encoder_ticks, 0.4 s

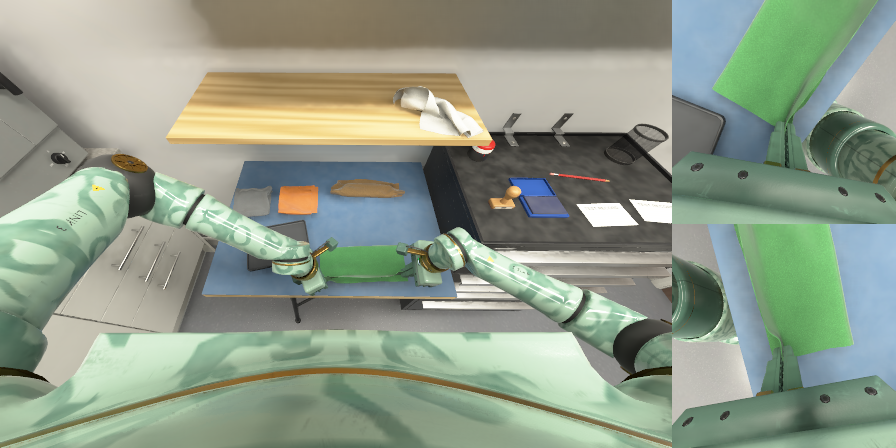R joints 17 47 -52 108 -156 77 115, 327 -206 850, 9 24 -97, 100 -1 9, 2. L joints 75 18 -130 104 -149 49 -147, 309 43 851, 9 -24 -97, -92 -40 1, 2. Torso joints 464. Base. Head 0 58. Camera 99 0 1486, 53 0 -85, 0 -100 0
2237,2581,1457,3275,271,2928,3352,2,2902,2250,568,3234,353,2602,380,2,464,0,0,2048,2047,2708

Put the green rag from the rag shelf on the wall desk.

2230,2580,1458,3273,268,2920,3354,0,2894,2250,566,3232,345,2600,384,0,464,0,0,2048,2047,2708
